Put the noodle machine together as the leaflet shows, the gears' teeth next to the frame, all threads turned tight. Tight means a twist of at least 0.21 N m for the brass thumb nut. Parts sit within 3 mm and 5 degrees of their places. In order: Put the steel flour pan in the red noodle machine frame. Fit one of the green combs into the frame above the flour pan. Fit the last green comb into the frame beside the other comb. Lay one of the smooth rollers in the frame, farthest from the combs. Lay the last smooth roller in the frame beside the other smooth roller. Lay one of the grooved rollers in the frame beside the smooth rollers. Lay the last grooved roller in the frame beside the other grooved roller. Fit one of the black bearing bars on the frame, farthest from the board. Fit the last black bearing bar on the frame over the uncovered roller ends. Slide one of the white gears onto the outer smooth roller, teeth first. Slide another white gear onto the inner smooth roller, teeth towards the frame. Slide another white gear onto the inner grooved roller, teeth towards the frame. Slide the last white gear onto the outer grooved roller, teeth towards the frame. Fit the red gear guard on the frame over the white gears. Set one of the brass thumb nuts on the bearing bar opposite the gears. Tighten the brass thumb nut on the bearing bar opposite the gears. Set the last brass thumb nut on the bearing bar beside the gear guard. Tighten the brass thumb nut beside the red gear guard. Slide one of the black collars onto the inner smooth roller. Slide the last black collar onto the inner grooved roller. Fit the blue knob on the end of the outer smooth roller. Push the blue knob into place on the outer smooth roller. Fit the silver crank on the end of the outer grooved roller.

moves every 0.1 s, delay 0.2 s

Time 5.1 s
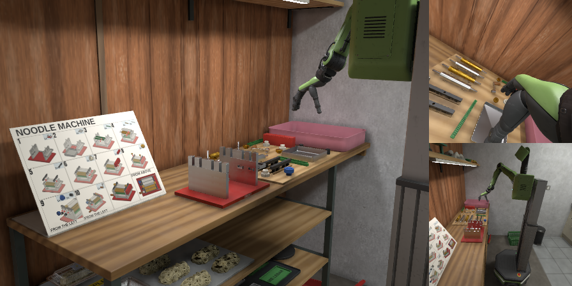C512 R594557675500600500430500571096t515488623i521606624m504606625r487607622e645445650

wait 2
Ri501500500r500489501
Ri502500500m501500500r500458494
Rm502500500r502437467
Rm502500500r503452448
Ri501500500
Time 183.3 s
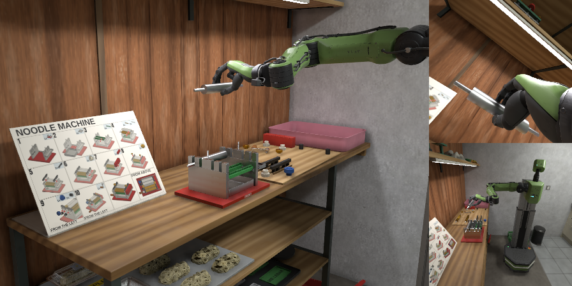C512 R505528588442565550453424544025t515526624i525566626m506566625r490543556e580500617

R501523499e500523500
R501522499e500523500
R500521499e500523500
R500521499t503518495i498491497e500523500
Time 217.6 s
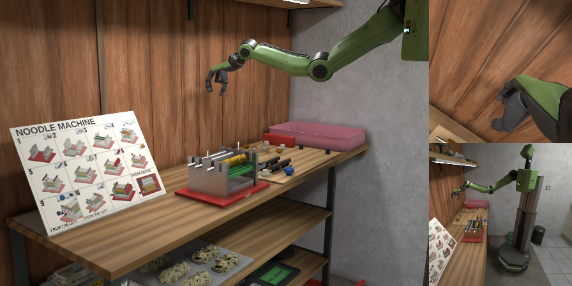C512 R502540684484597516423478559041t515519625i524574626m506575626r490540566e599513643

hold
R500500500
hold
hold
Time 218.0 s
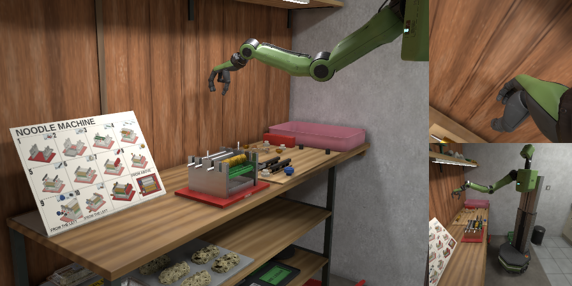C512 R504539686484597516424478560041t515519625i524574626m506575626r490540566e600513644

R500500500
R500502499
R500508499e500508500
R500514500e500515500
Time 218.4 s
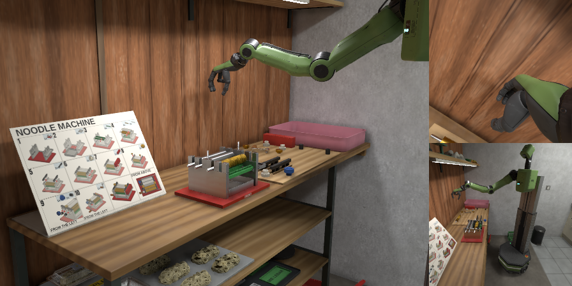C512 R504540686484597516423478560041t515519625i524574626m507575626r490540566e600513644

R500520500e500520500
R499524500e500522500
R500528499e501524499
R500526499e501523500
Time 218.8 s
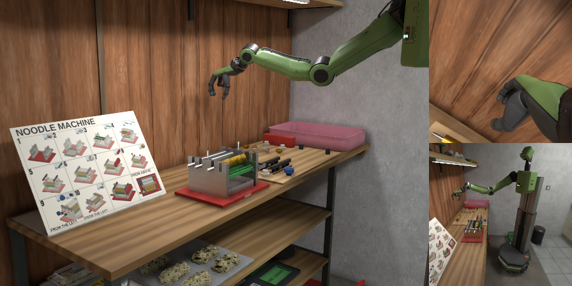C512 R504545686484597516423478560041t515519625i524574626m507575626r490540566e600519644

R500523500e500522500
R500521500e500522500
R500521500e500522500
R500522500e500522500
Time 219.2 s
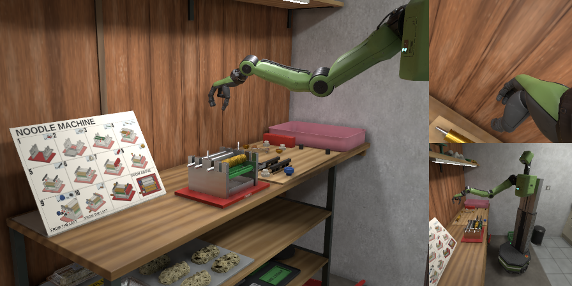C512 R504555686484597516423478560041t515519625i524574626m507575626r490540566e600529643

R500522500e500522500
R500522499e500522500
R500521499e500522500
R500522499e500522500
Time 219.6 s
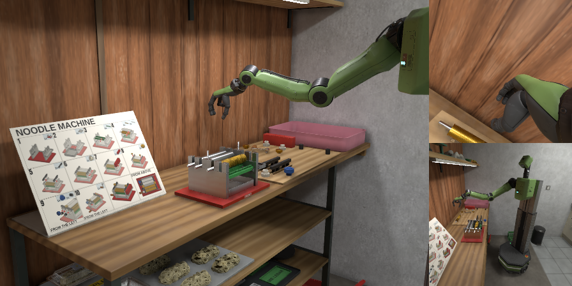C512 R504566686484597516423478560041t515519625i524574626m507575626r490540566e600538643

R500522500e500522500
R500521500e499521500
R499516500e499520500
R499508500e499512500
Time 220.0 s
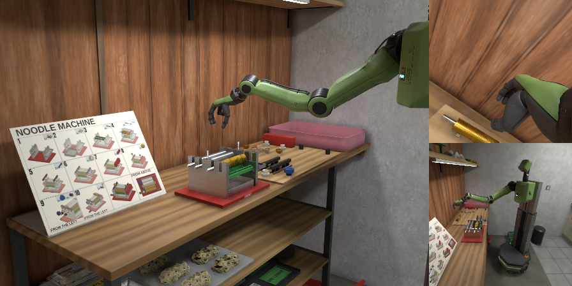C512 R504574686484597516423478560041t515519625i524574626m506575626r490540566e600548643

R500502500
hold
R501501499
hold
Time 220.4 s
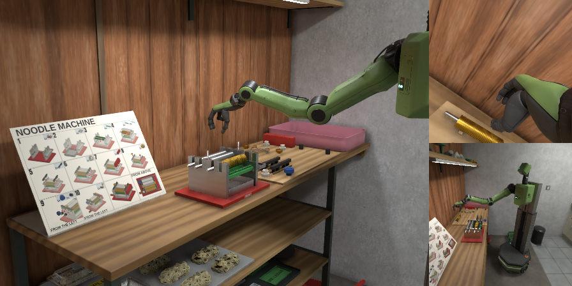C512 R504579686484597516423478560041t515519625i524574626m506575626r490540566e600553644

hold
hold
hold
hold
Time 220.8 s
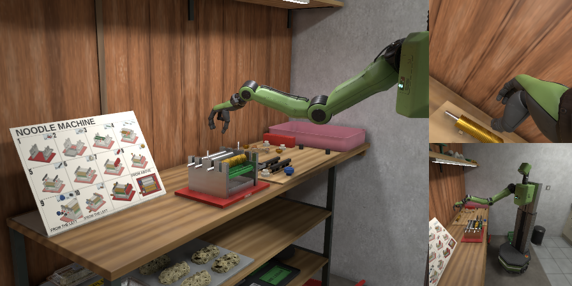C512 R504580686484597516423478560041t515519625i524574626m507575626r490540566e600553644

R501513502500500500500
R503526504
R505536505500499502500
R505537506501499503500
R505535505501499503500
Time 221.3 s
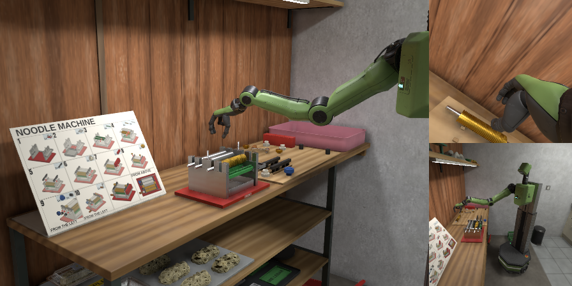C512 R505587687484597516423478560041t515519625i524574626m507575626r490540566e601555643

R504529503501499503500
R502526501500499502500
R501523501499499501500
R500519500
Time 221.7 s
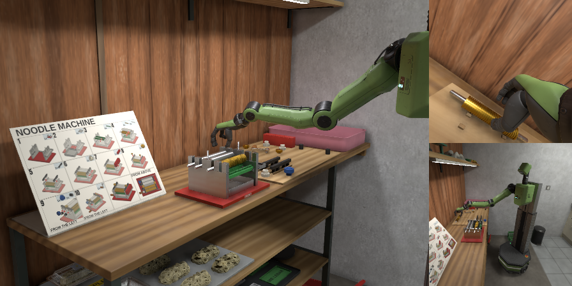C512 R506599689480597517423474559041t515519625i524574626m507575626r490540566e605559643

R500514500
R500507500
R500502499500500499500
hold
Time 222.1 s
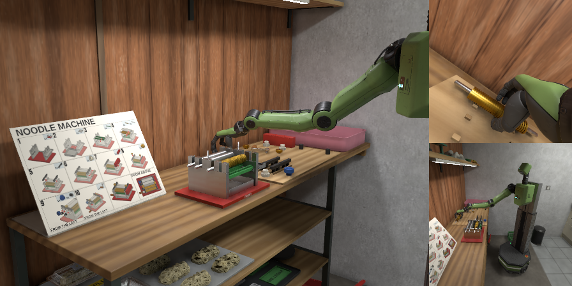C512 R506607689479597516423474558041t515519624i524574626m506575626r490540566e604559642

Rt500504500i500495500m500495500
Rt501505500i500494500m500494500
Rt501505500i500494500m500494500
R500501501t500504500i499494500m500494500
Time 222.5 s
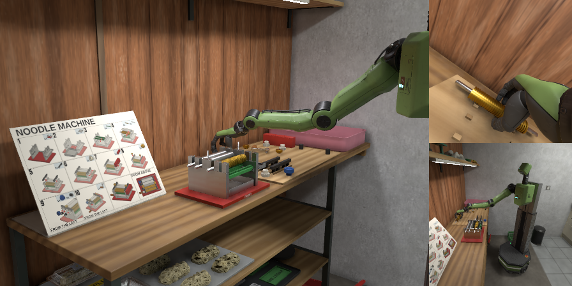C512 R506608688480597515423475558035t514521624i524572626m506572626r490540566e604559642

Rt500504500i499499500m500494500
Rt500504500m500499499
Rt501503499i500495499m500497498
Rt501509497i500491498m499494497r500501498
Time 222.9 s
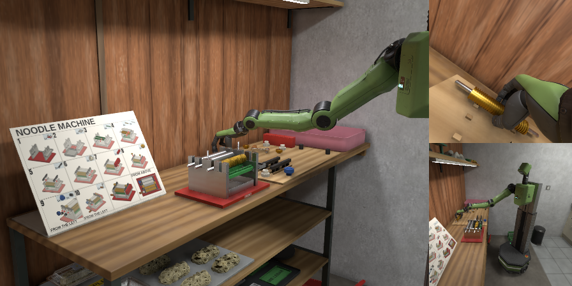C512 R506608689480597515423475558027t515525625i524568626m507567626r490540566e604559642

Rt501515496i499489497m499490497r500500497
Rt501516496r500500497
Rr500500497
Rr500500497
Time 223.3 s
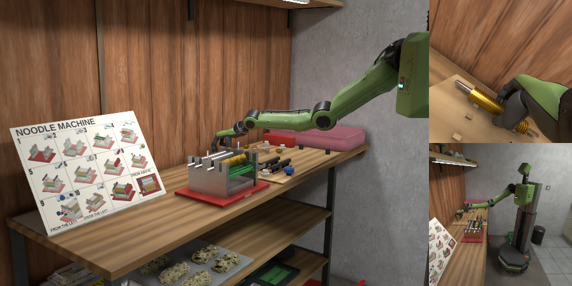C512 R506608689480597515423475558025t515526624i524566626m506567625r490541564e604559642

Rr500500497
Rr500501497
hold
R501498500r500501498
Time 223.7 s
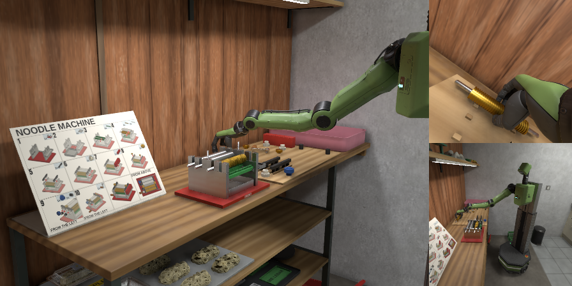C512 R506608689480597515423475558025t515527624i524566625m506567625r490540560e604559642

R501486500501501501500
R500471499r500501498
R499453499502502500500
R499444498502502498500
R499443494503500499500
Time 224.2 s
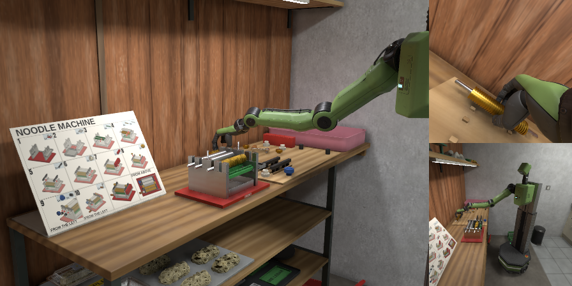C512 R506603689480597516423474559025t515526624i524566625m506566625r490542557e605560643

R501449485504497503500
R507463470508492509500
R514477455510486515500
R521483443510482518500
